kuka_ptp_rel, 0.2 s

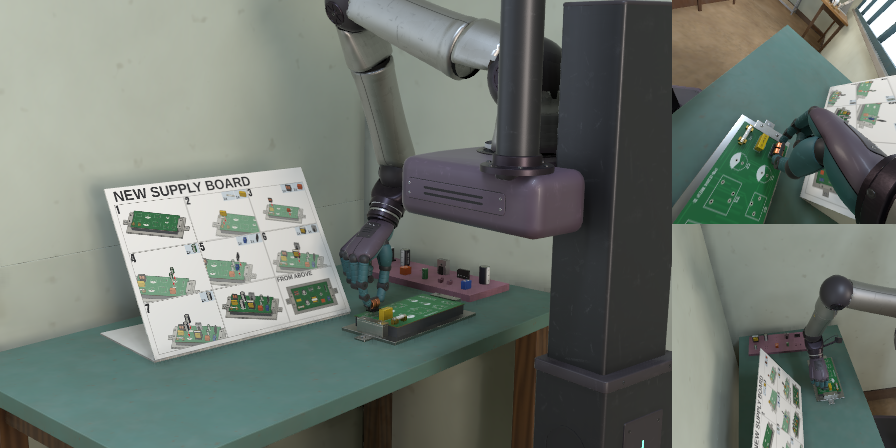R joints -9 71 -29 100 -106 -64 10, 411 -9 59, -5 -5 -100, -17 98 -4, 11, tips 15 28 125, 15 64 125, 7 44 68, -10 41 61, -21 41 55. Torso joints 865. Base. Camera -822 1010 513, 78 -59 -20, -60 -80 0

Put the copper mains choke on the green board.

PTP_REL {A1 -0.04, A2 0.33, A3 0.17, A4 -0.38, A5 0.15, A6 0.11, A7 0.16}
GRIP(0.0)
